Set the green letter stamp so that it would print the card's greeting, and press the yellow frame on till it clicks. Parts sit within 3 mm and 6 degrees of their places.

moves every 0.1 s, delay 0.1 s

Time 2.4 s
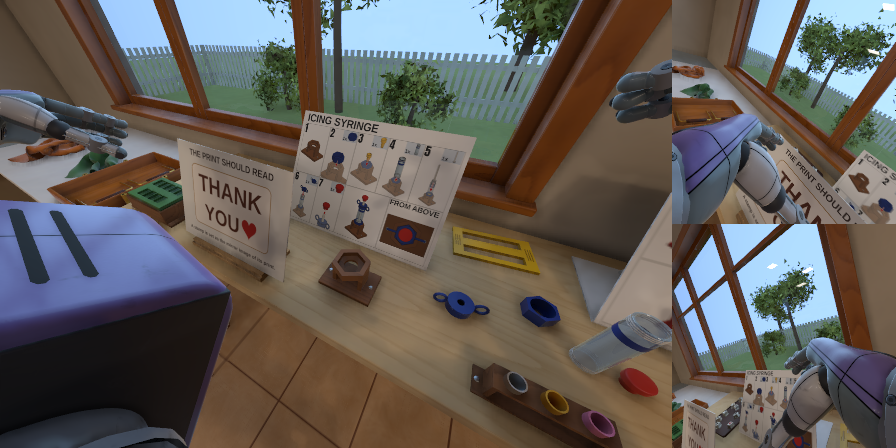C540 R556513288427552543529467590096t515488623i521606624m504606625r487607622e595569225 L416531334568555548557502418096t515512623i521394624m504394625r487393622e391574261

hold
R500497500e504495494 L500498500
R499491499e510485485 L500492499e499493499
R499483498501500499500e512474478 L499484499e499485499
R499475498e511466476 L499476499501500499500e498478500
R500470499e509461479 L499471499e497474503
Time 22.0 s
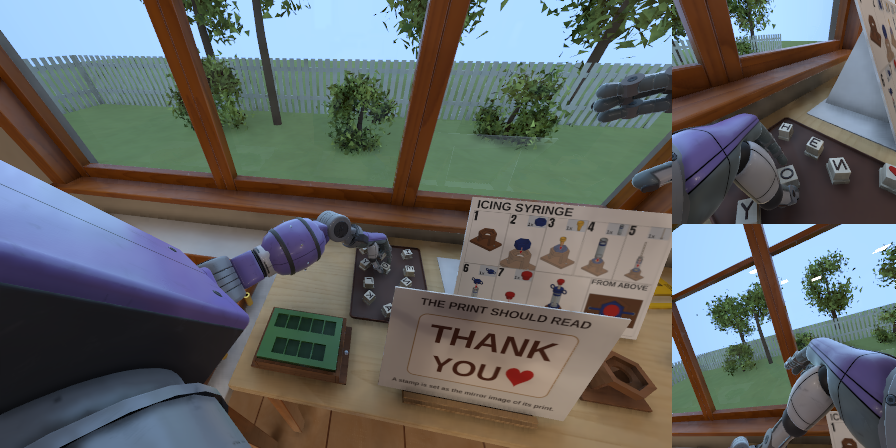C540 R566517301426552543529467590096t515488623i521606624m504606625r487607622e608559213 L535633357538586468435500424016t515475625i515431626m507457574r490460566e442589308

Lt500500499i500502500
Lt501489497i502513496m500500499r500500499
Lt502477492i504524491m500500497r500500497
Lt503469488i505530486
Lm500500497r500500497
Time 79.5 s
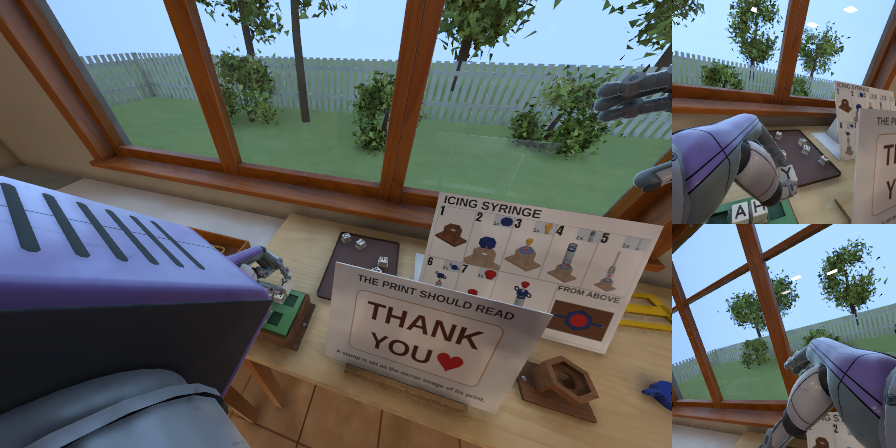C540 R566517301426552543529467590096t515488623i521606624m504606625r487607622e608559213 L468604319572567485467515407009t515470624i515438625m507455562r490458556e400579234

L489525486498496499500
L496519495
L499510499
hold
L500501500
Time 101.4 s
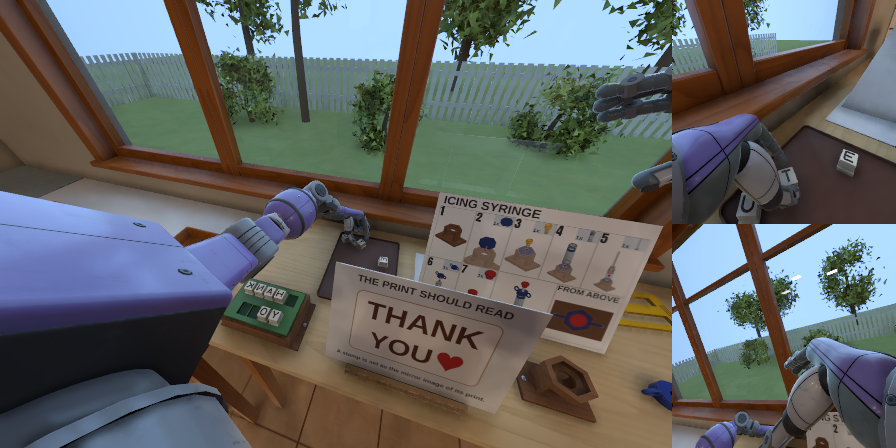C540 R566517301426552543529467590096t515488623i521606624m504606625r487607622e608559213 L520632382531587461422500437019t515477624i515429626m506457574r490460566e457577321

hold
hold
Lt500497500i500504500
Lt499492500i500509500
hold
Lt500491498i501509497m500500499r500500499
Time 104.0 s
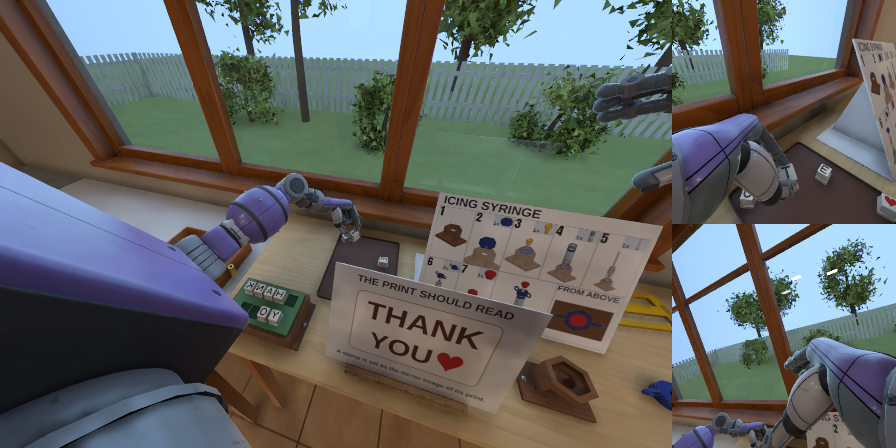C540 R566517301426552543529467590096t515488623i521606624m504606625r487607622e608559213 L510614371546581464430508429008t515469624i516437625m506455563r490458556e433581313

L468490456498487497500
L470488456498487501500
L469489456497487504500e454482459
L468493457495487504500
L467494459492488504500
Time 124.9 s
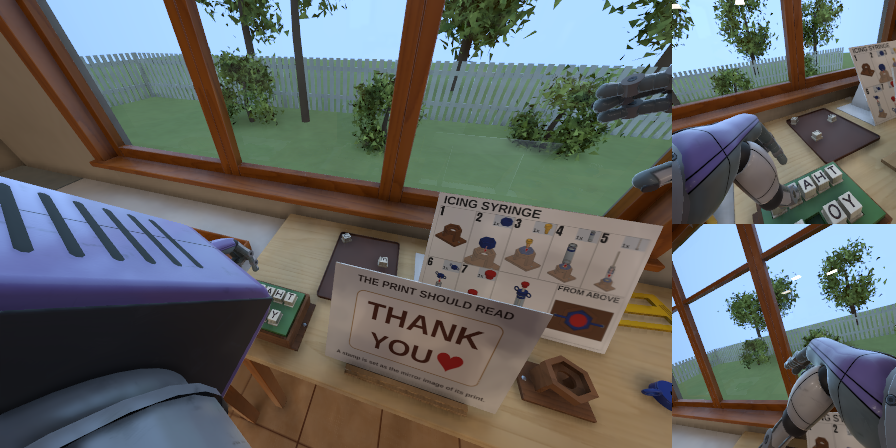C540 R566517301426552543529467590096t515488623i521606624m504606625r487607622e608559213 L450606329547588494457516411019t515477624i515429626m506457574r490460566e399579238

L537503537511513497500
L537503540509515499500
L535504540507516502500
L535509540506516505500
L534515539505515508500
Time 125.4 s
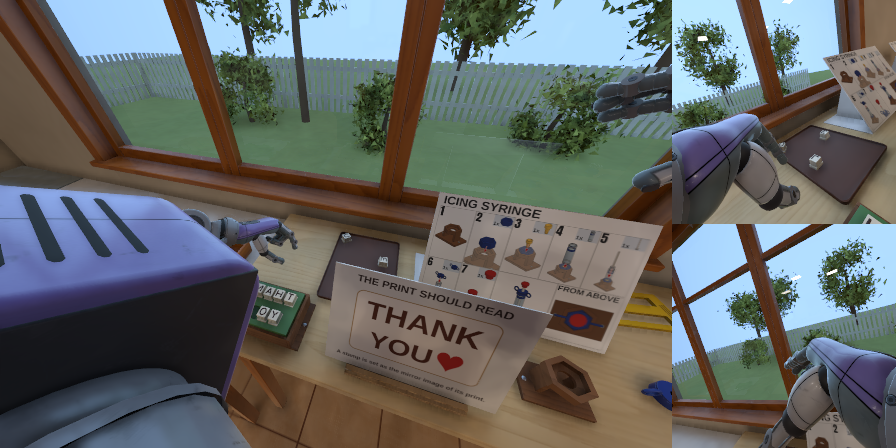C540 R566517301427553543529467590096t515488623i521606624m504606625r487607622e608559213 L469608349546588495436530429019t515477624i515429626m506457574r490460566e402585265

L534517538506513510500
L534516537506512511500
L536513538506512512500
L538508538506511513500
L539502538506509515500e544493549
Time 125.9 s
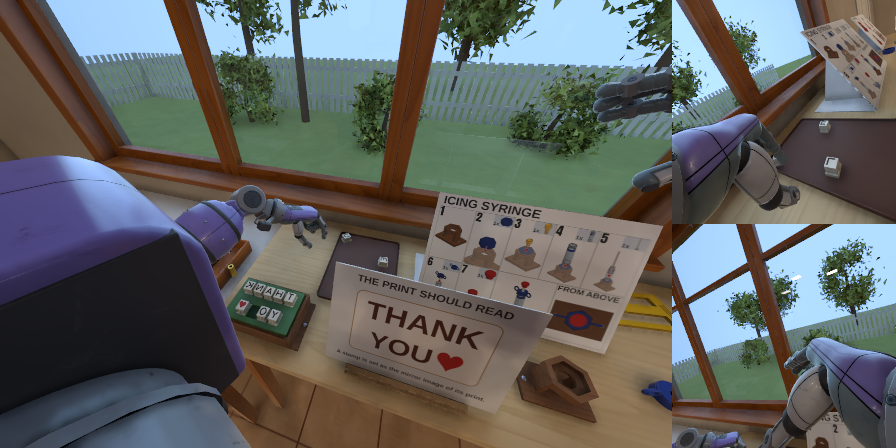C540 R566517301427553543529467590096t515488623i521606624m504606625r487607622e608559213 L486616368528596495417522449019t515477624i515429626m506457574r490460566e412582295

L539498537505508516500
L536497532504506515500
L531499526503505514500
L521505516502503509500
L512508509501501505500
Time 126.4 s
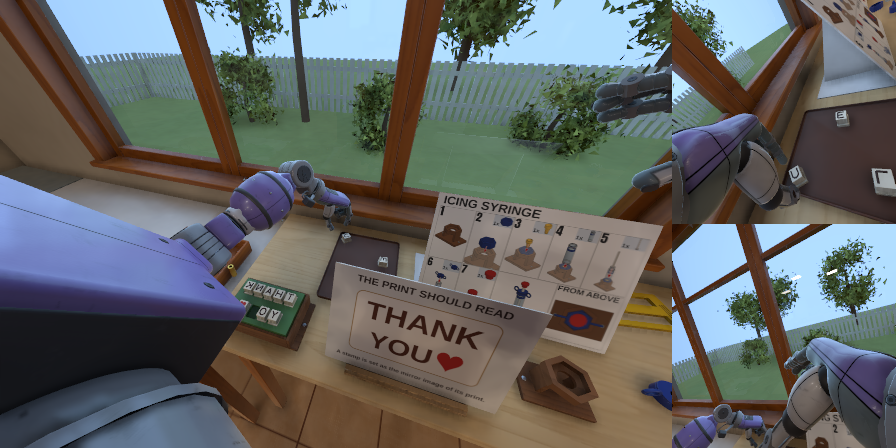C540 R566517301427553543529467590096t515488623i521606624m504606625r487607622e608559213 L503616385503600499408502461019t515477624i515429626m506457574r490460566e435577316

L504508503501500502500
hold
hold
hold
L506507504
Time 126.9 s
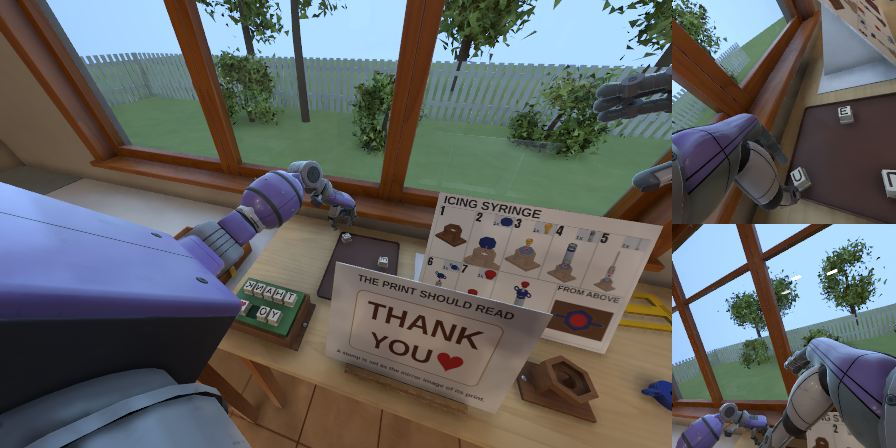C540 R566517301426552543529467590096t515488623i521606624m504606625r487607622e608559213 L504619386500600500408500461019t515477624i515429626m506457574r490460566e440577318

L511515507500501500500
L512523507
L508524505
L504522502
L501516501
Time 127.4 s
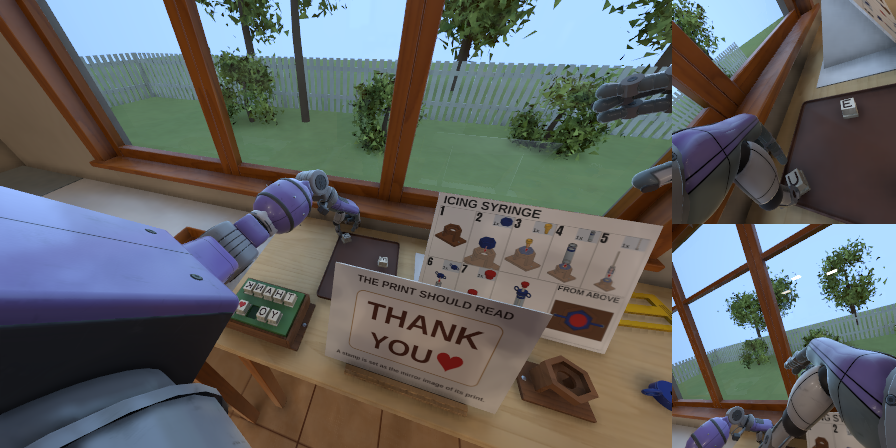C540 R566517301426552543529467590096t515488623i521606624m504606625r487607622e608559213 L508628389500600500408500462019t515477624i515429626m506457574r490460566e447578319

L500512500
L500509500
L500505500
L500502500
hold
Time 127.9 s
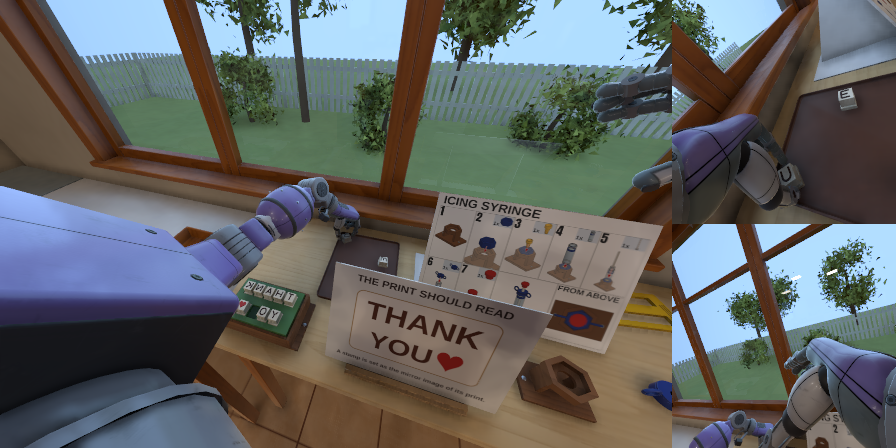C540 R566517301426552543529467590096t515488623i521606624m504606625r487607622e608559213 L509633389500600500408500462019t515477624i515429626m506457574r490460566e449579319

Lt500497500i500503500
Lt500491500i500509500
Lt500493500i500508500
Lt501491498i501509498m500500499r500500499
Lt502481494i503518493m500500497r500500497
Lt503471489i505528488
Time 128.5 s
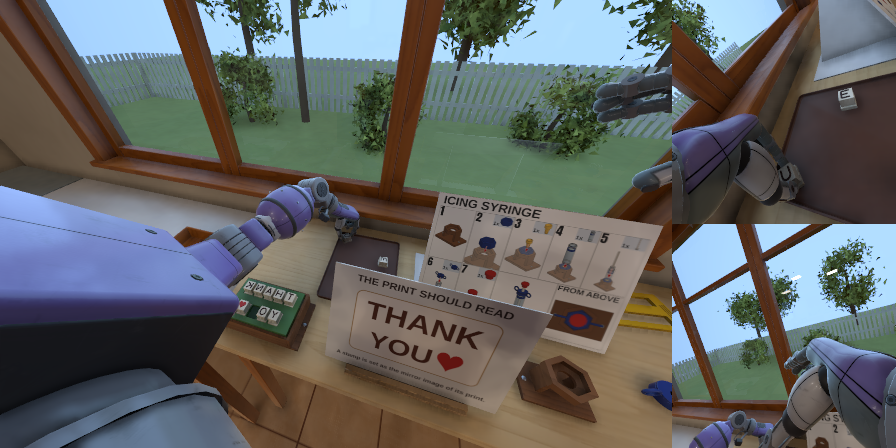C540 R566517301426552543529467590096t515488623i521606624m504606625r487607622e608559213 L509633389500600500408500462009t516471624i516436625m506456574r490460565e449579319

L500499500t503470488i505528488m500500497r500500497
L500496500i506528488m500500497r500500497
L500492500m500500497
L500483500m500500497r500499497
L500474500m500500497
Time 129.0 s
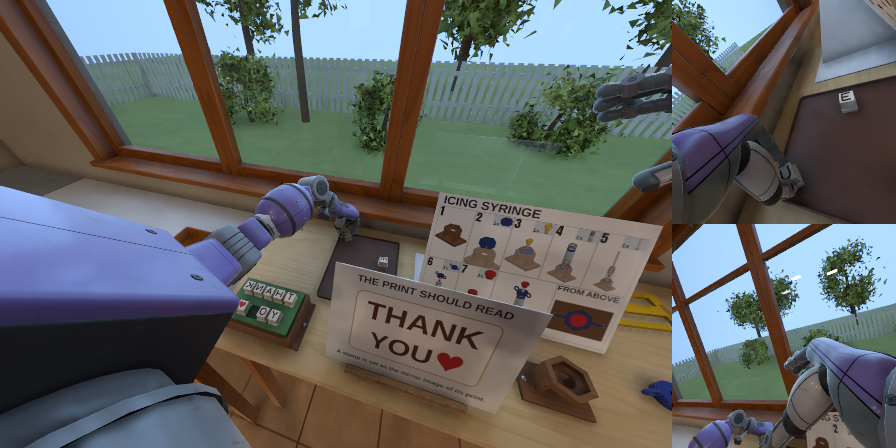C540 R566517301426552543529467590096t515488623i521606624m504606625r487607622e608559213 L509630389500600500408500462008t516469624i515437625m507456569r490459560e449579319

L500468501
L500469500m500500497r500499498
L500480500
L499492500
Lt502471488m500499498r500499499
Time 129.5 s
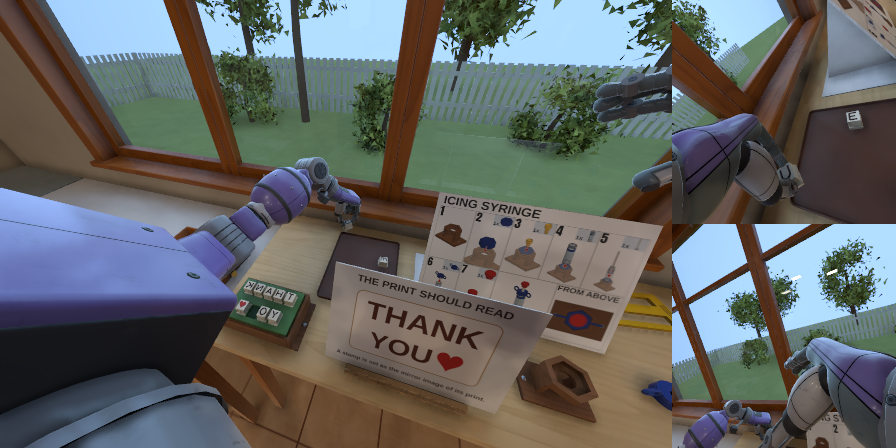C540 R566517301426552543529467590096t515488623i521606624m504606625r487607622e608559213 L509618389500600500408500462008t516469624i515437625m507456565r490458557e446576321

hold
L499499500
L493495497502499500500
L485492493505498502500
L471494486510496504500
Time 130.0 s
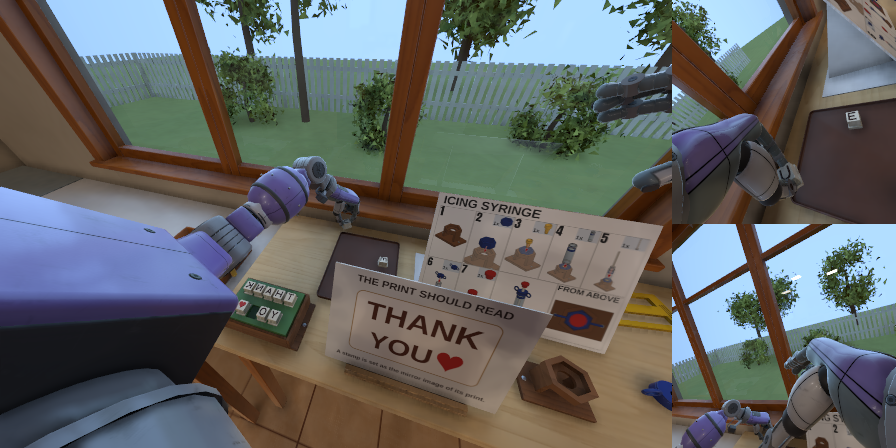C540 R566517301426552543529467590096t515488623i521606624m504606625r487607622e608559213 L507616388500600502408500461008t515469624i515437625m507455563r490457556e444576320

L462496480513495505500
L462494471514493507500
L469489466513492509500
L476485461511491510500
L479484461508491511500
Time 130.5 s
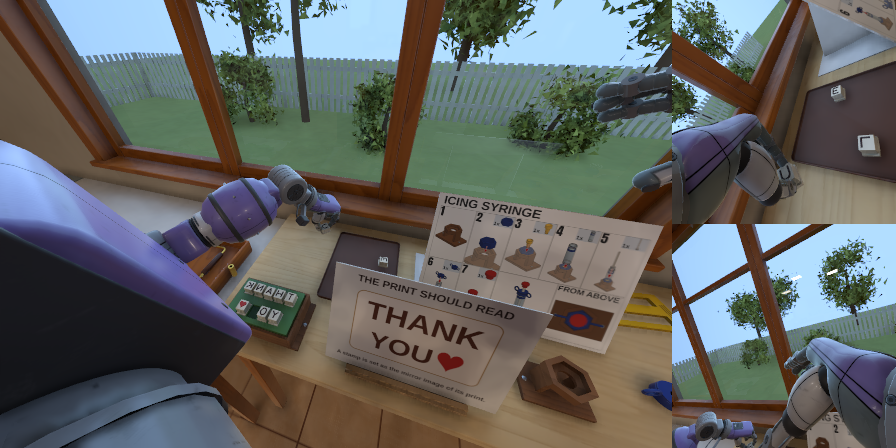C540 R566517301426552543529467590096t515488623i521606624m504606625r487607622e608559213 L490612376486596524413500451008t515469624i515437625m507455563r490457556e419574309

L482483464506491511500
L484484470503491510500
L488487477501492508500
L492491486500494505500
L496496493499497503500
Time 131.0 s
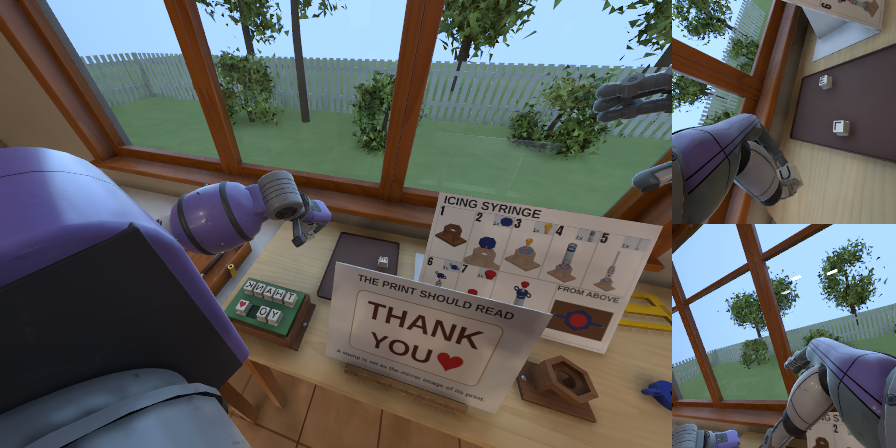C540 R566517301426552543529467590096t515488623i521606624m504606625r487607622e608559213 L481604360468590528422491438008t515469624i515437625m507455563r490457556e409568305

hold
hold
L500500500
B500500501
B496499509
B490498525
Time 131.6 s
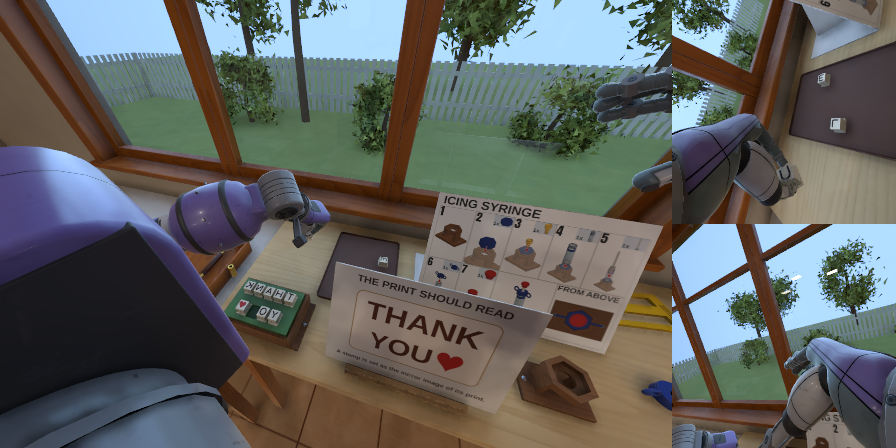C540 R566517301426552543529467590096t515488623i521606624m504606625r487607622e608559213 L480603359466590527423490437008t515469624i515437625m507455563r490457556e409568305

B483497543
B478496557
B475494566
B473493571
B474494569
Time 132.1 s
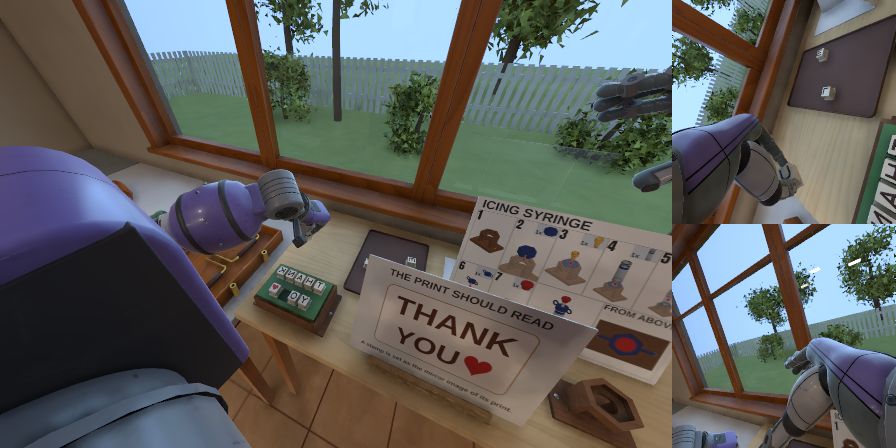C540 R566517301426553543529467590096t515488623i521606624m504606625r487607622e608559213 L480603359466590527423490437008t515469624i515437625m507455563r490457556e409568305

B477495562
B482496549
B488497532
B494499514
hold
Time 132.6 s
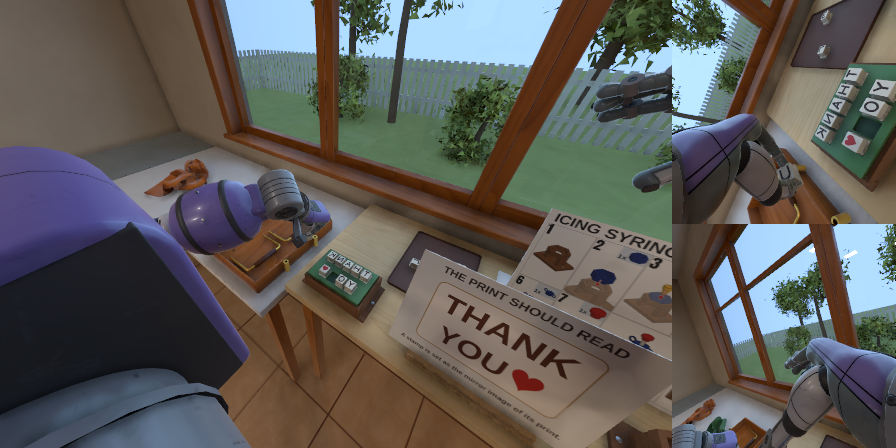C540 R566517301427553543529467590096t515488623i521606624m504606625r487607622e608559214 L480603359466590527423490437008t515469624i515437625m507455563r490457556e409568305

hold
L500500501
hold
hold
hold
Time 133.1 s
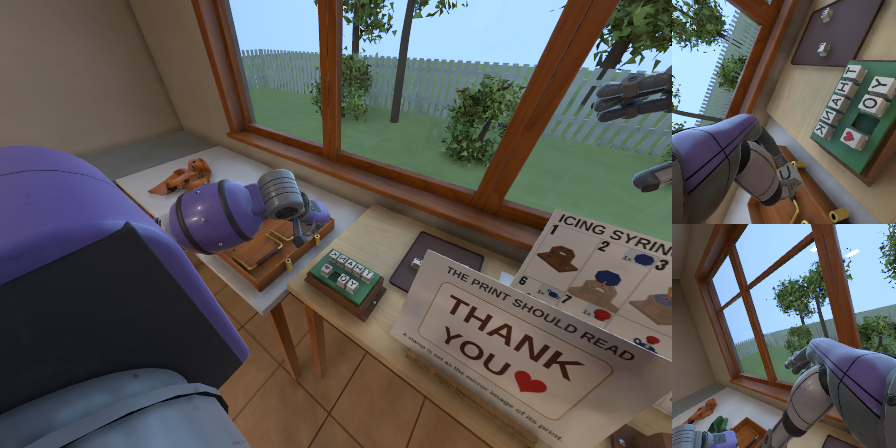C540 R566517301426552543529467590096t515488623i521606624m504606625r487607622e608559213 L480603359466590527423489437008t515469624i515437625m507455563r490457556e409568305

hold
L507501494498497499500
L515503488496494498500
L524507481494491497500
L530509476492489496500
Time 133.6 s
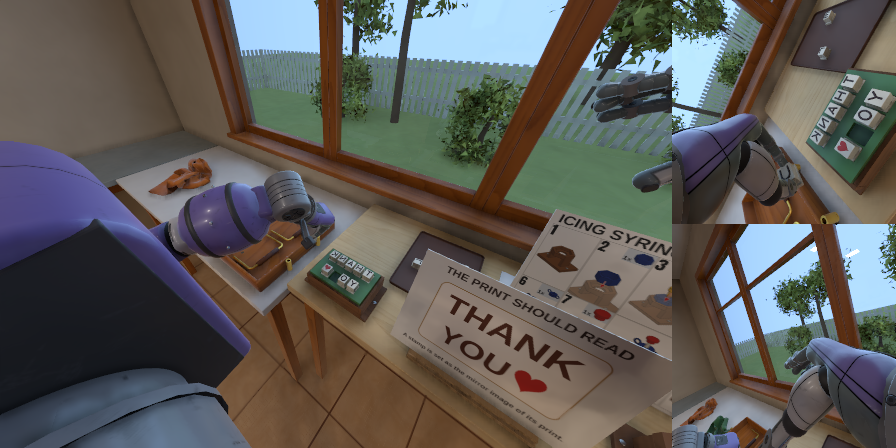C540 R566517301426552543529467590096t515488623i521606624m504606625r487607622e608559213 L484604356466592522426489433008t515469624i515437625m507455563r490457556e412570306

L532504472491489494500
L529499472491490493500
L522505476493492494500
L515514482495494495500
L507518490497497497500
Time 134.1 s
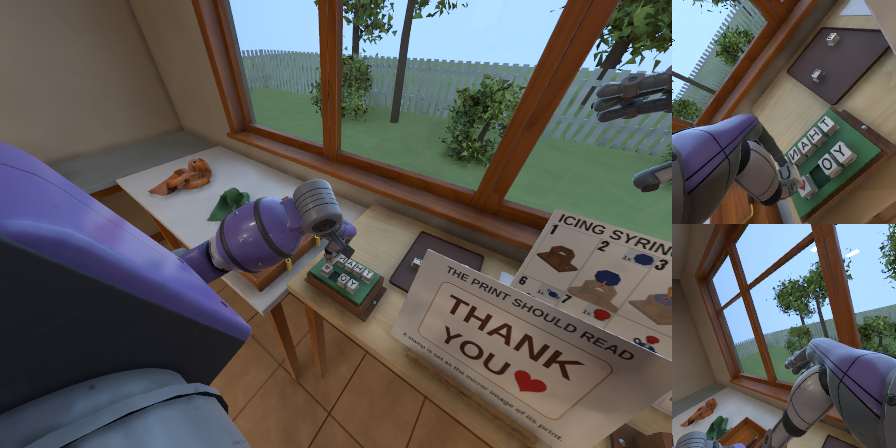C540 R566517301426552543529467590096t515488623i521606624m504606625r487607622e608559213 L498607342474596503437485424008t515469624i515437625m507455563r490457556e426583307

L502516496
L500509500
hold
L500500500
hold
hold
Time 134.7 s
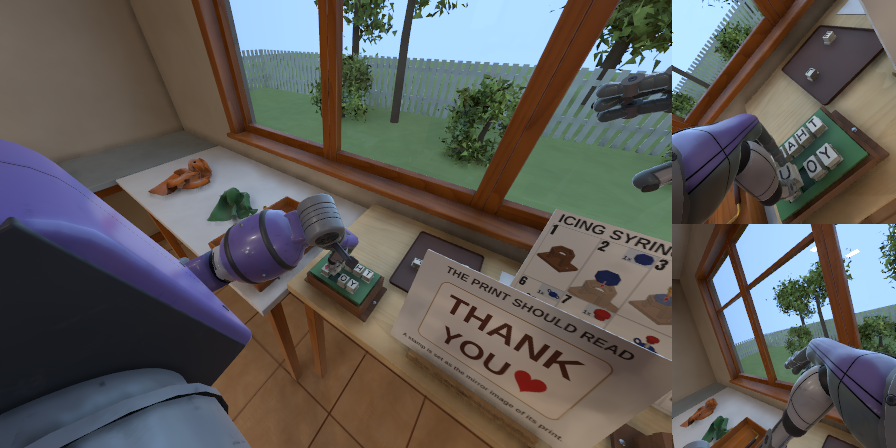C540 R566517301426552543529467590096t515488623i521606624m504606625r487607622e608559213 L499613340475597501438485423008t515469624i515437625m507455563r490457556e427586304

L500502500500499500500
L500505499
L499506498499499499500
L499506498500498499500
L499506499
L500506499500499500500
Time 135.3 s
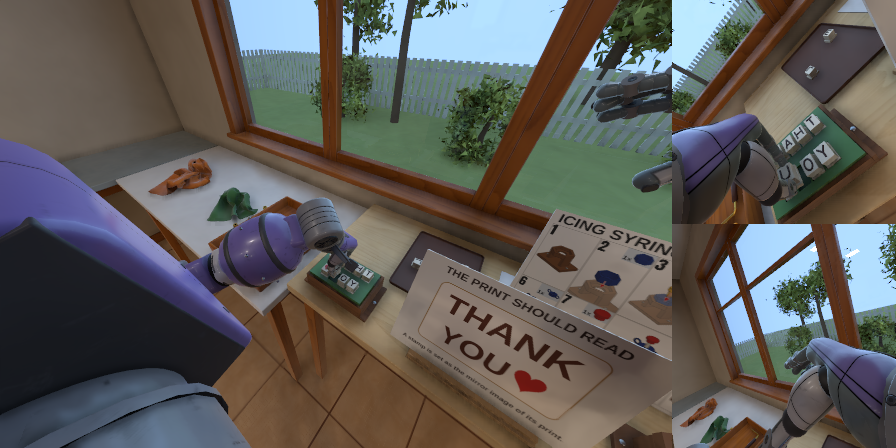C540 R566517301426552543529467590096t515488623i521606624m504606625r487607622e608559213 L499615340476597500440485422008t515469624i515437625m507455563r490457556e426586303

L500506500
L500506500
L500506500
L500505500
L500505500
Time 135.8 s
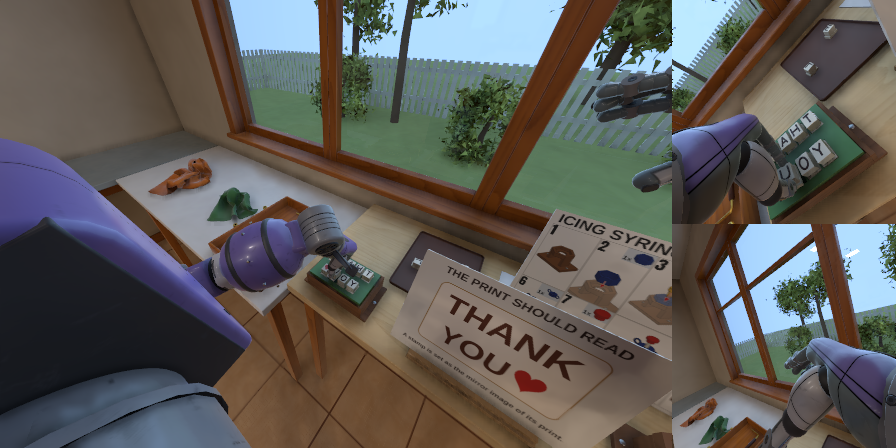C540 R566517301426552543529467590096t515488623i521606624m504606625r487607622e608559213 L499618340476597500440485421008t515469624i515437625m507455563r490457556e426587302

L501503500
L502502500
L504500501
L504500501
L501501500500500494500
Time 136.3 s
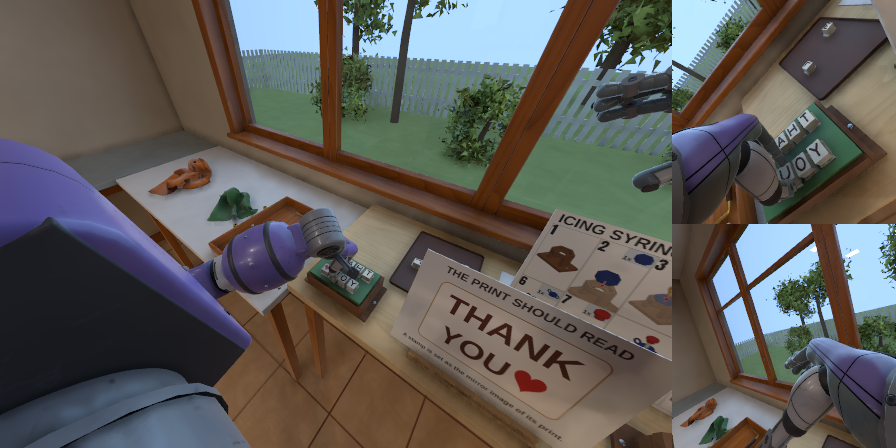C540 R566517301426552543529467590096t515488623i521606624m504606625r487607622e608559213 L500619340476597500440485421008t515469624i515437625m507455563r490457556e426588301

L497503500500500488500
L494504499500500484500
L493504499501500483500
L494503500501500488500t504471488
L496502500
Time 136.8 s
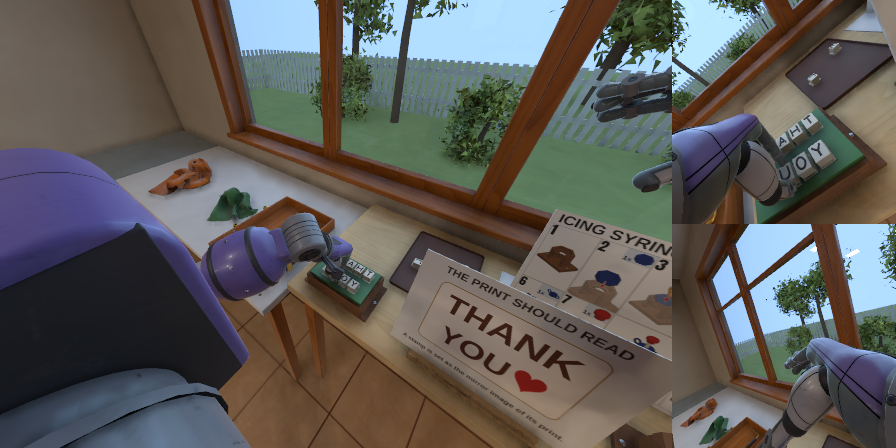C540 R566517301426552543529467590096t515488623i521606624m504606625r487607622e608559213 L499621340495600500439497421008t514469624i515437625m507455563r490457556e417587295

L498501500500500499500
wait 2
Lt503474489i505526489
Lt501488496i502513496
Lt500501500i500501500
Lt500501500i500499500
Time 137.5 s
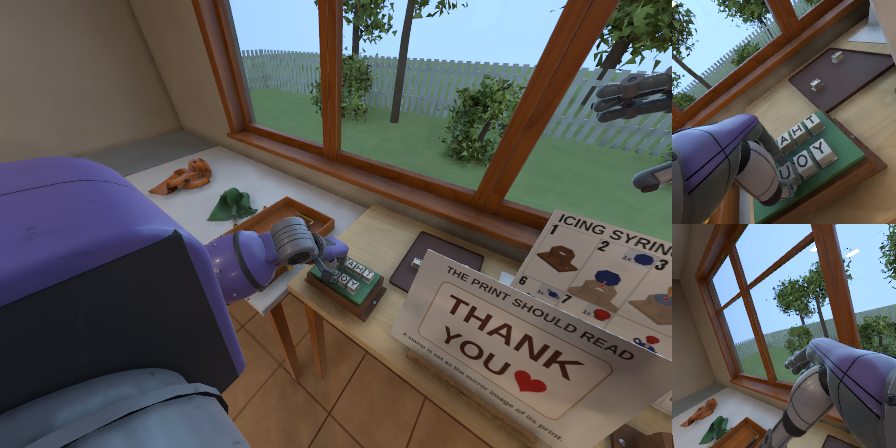C540 R566517301426552543529467590096t515488623i521606624m504606625r487607622e608559213 L498621340500600501439501421008t515469624i515436625m507455563r490457556e414586292

Lt500502500i500499500
L500501500t500502500i500499500
Lt500504500i500497500
Lt500506500i500495499m500501505r500502504
Li500496500m500501506r500501505
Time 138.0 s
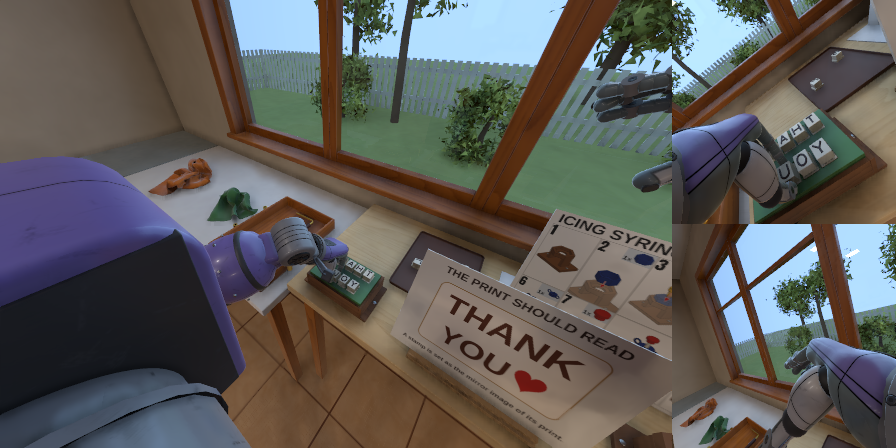C540 R566517301426552543529467590096t515488623i521606624m504606625r487607622e608559213 L498621340500600501439501421014t515472624i515432626m507455563r490457556e414586292

Li500499500m500500506r500501505
Lm500500506r500501505
L500497500t500500501m500500502r500501504
L500494500m499500502r500501503
L500489499m499500502
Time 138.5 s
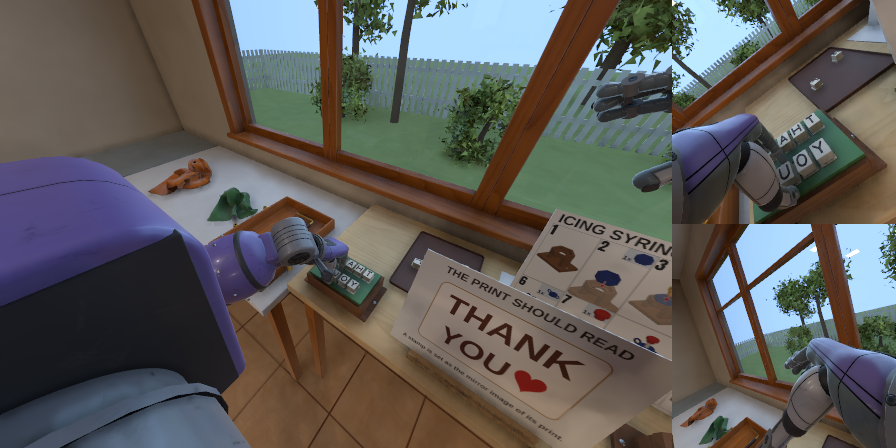C540 R566517301426552543529467590096t515488623i521606624m504606625r487607622e608559213 L498621340500600501439501421019t515477624i515429625m507456572r490459564e414586292

L499485498
L497482495m500500502r500500501
L495482492
L494481490
L495479491
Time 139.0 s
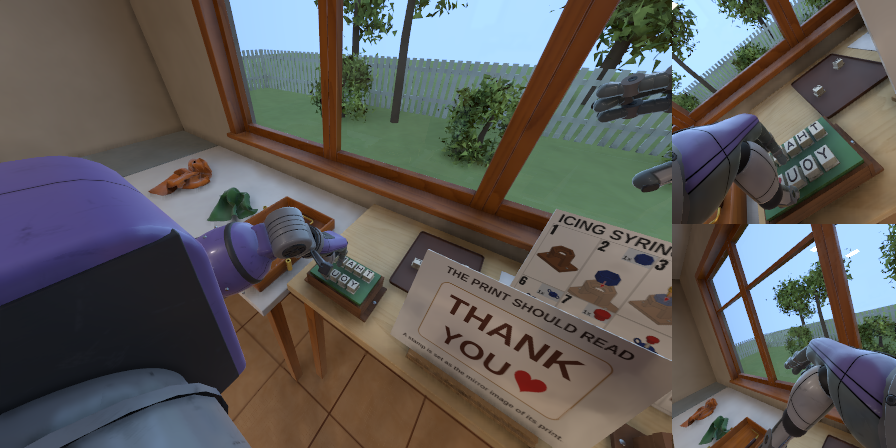C540 R566517301426552543529467590096t515488623i521606624m504606625r487607622e608559213 L497613338500600501439501421019t515477625i515429625m506457574r490460566e413583294

L497483494
hold
hold
hold
Li500499500
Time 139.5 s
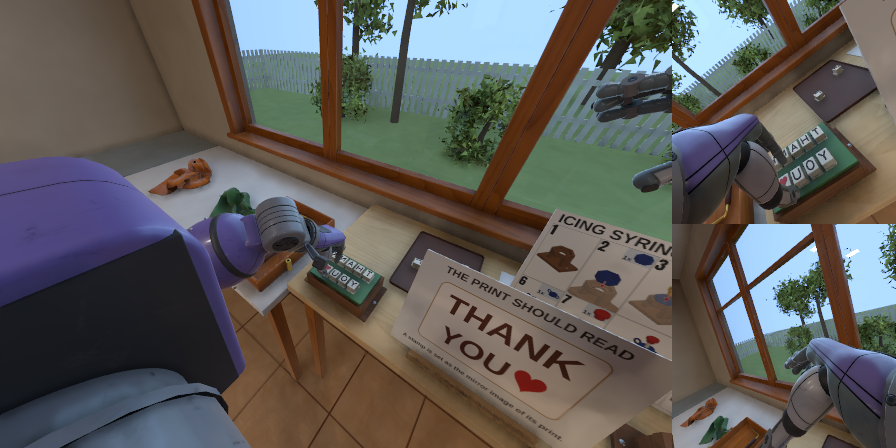C540 R566517301426552543529467590096t515488623i521606624m504606625r487607622e608559213 L496607335500600501439501421019t515477625i515429625m506457574r490460566e411581295

Lt500510501i500487500m500499506r500500502
Lt498530499i500469496m498484527r499496520
Lt498546491i503455488m497446540r497467545
Lt500545483i506457483m498424526r497430541
Lt501530483i506473486m500432503r499417513
Lt501513490i503488492
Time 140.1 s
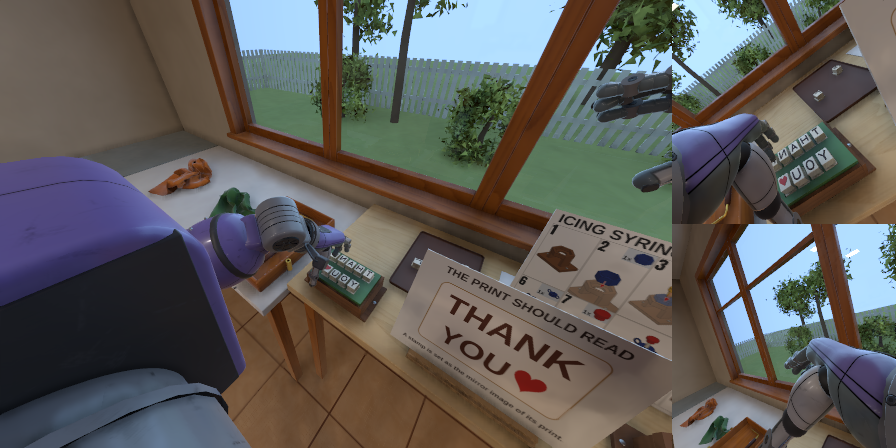C540 R566517301426552543529467590096t515488623i521606624m504606625r487607622e608559213 L496607335500600501439501421096t513522618i518382615m503406616r487426613e411581295

Lt501504495r501477490
Lt501501498r500493496
L500497501500500499500t501496504i500505504m500504504r500504504
L501488504499500498500t500490509i500510509m500510509r500511509
L503478510498500495500t500489509i500512510m500512510r500512509
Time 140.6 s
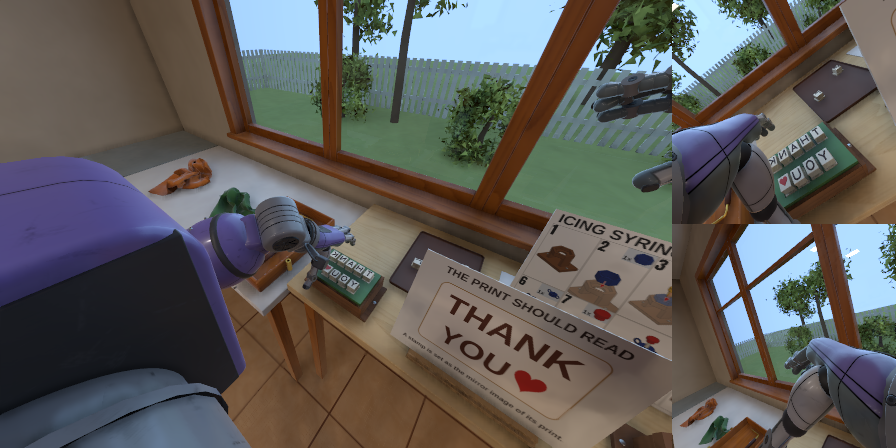C540 R566517301426552543529467590096t515488623i521606624m504606625r487607622e608559213 L496607335501600501439501421096t515535608i521371608m504371609r488371606e411581295

L506469521496499490500t500493505i500502501m500502500r500505503
L508466530494498486500t500504497i500501500m500501500r500501501
L510466534494498483500t500502498i500503502m500503502r500501501
L512467533493498482500t500500499
L512469531493498483500t500497501
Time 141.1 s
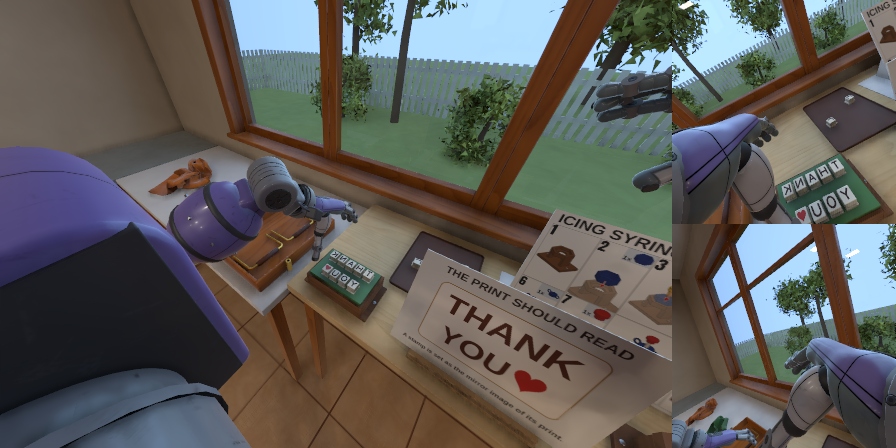C540 R566517301426552543529467590096t515488623i521606624m504606625r487607622e608559213 L500592346519598493441506420096t515528614i521380616m504380617r488381614e414578301

L513466530493497483500t500496503
L515464526492495484500t500494503i500505502m500503501
L517460521491494485500t500501499i500501500m500501500
L518456513490492488500t500500501i500499499m500499500
L519454505489490490500t502501500
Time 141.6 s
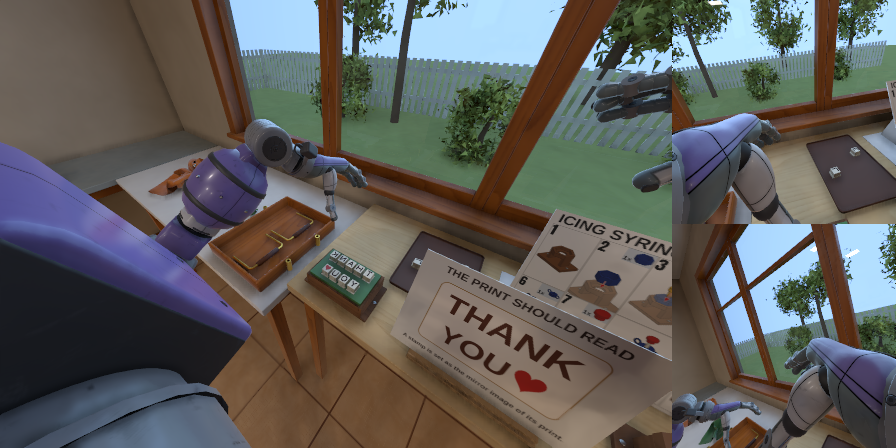C540 R566517301427552543529467590096t515488623i521606624m504606625r487607622e608559213 L508574360547587482448510415096t515522617i521386619m504385619r488382615e423577310

L521453498488489492500i500499500m500499500
L524456497488489494500t499499500
L530459501488488494500
L534464506488488494500t499500500
L534470507490490495500
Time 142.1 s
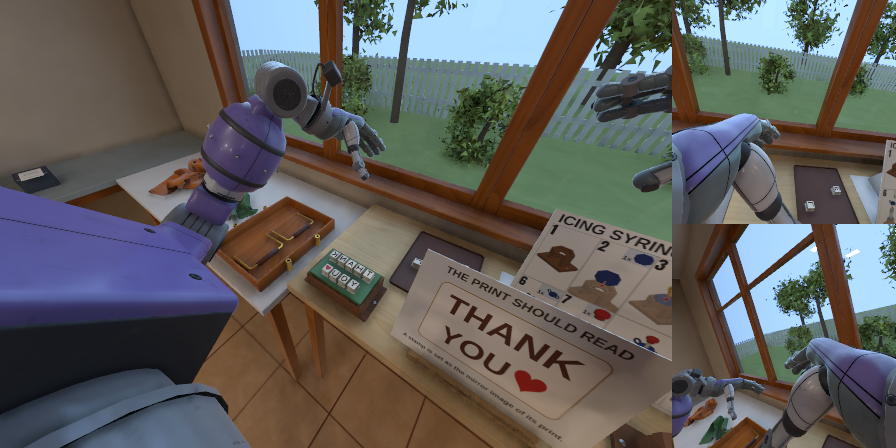C540 R566517301427552543529467590096t515488623i521606624m504606625r487607622e608559213 L521550361562575476466497406096t515522617i521384618m504383619r488382615e437568323

L529476506492491497500
L521483504495493498500
L513489503497495499500
hold
L502498501
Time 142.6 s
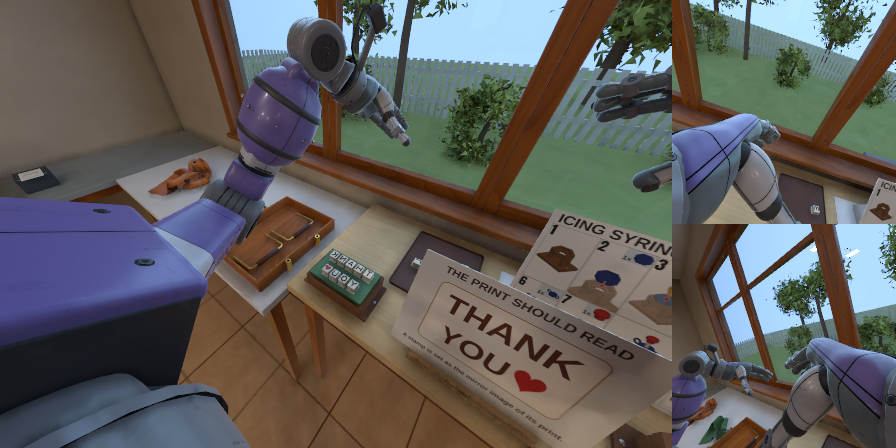C540 R566517301426552543529467590096t515488623i521606624m504606625r487607622e608559213 L534539363569568475480486403096t515522617i521384618m504383619r488382615e452561329

hold
hold
hold
Le488492502
Le477483503
L499499500e472477503
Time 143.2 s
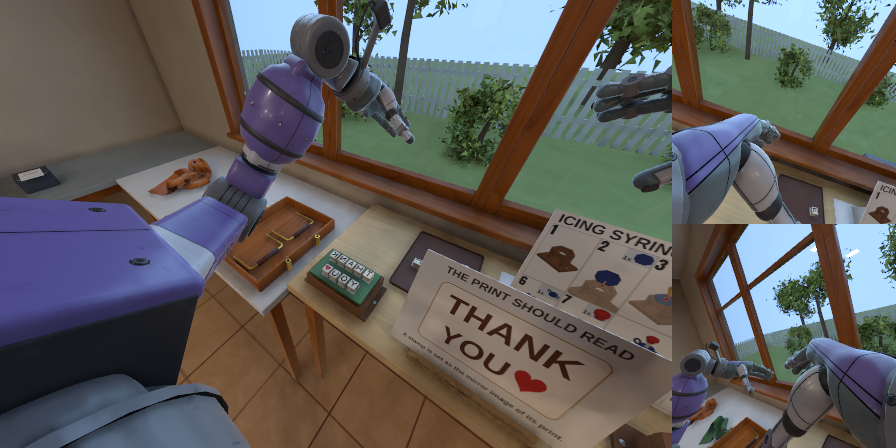C540 R566517301426552543529467590096t515488623i521606624m504606625r487607622e608559213 L535538363569568476480485403096t515522617i521384618m504383619r488382615e452560330

Le474476502
Le476476501
Le481479500
hold
hold
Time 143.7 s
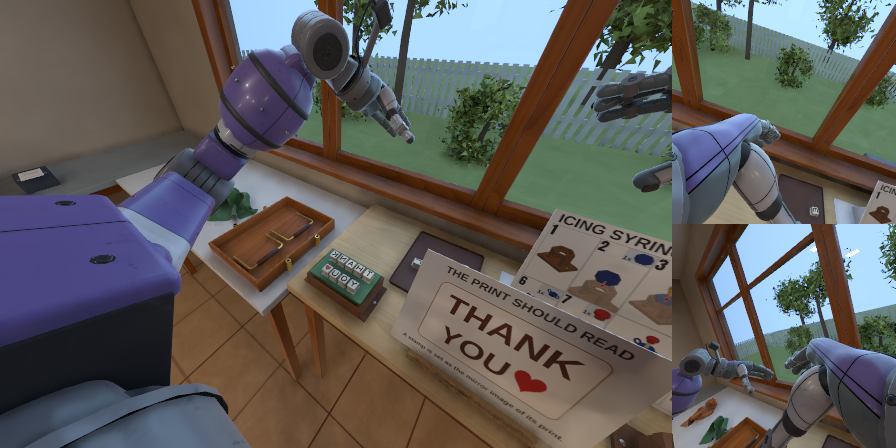C540 R566517301426552543529467590096t515488623i521606624m504606625r487607622e608559213 L535538363569568476480485403096t515522617i521384618m504383619r488382615e439548331

hold
hold
hold
B501499499
B504496493
B508492485
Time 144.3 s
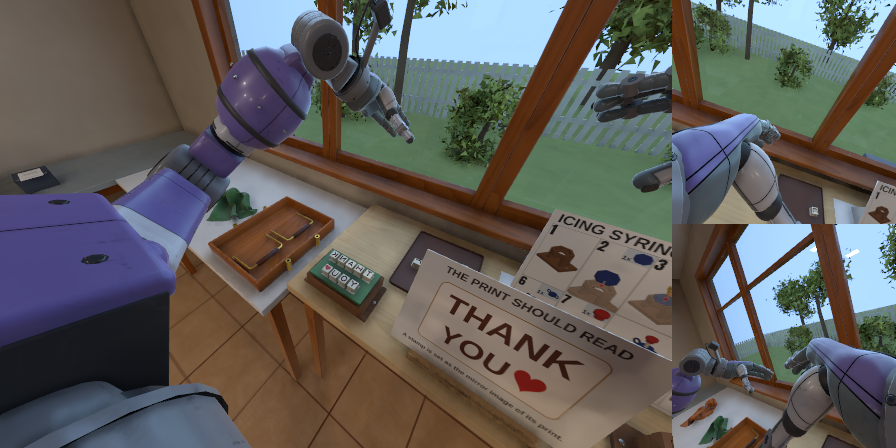C540 R566517301427552543529467590096t515488623i521606624m504606625r487607622e608559213 L535538363569568476480485403096t515522617i521384618m504383619r488382615e439548330

B513487475
B518481466
B523476457
B527471450
B530468443
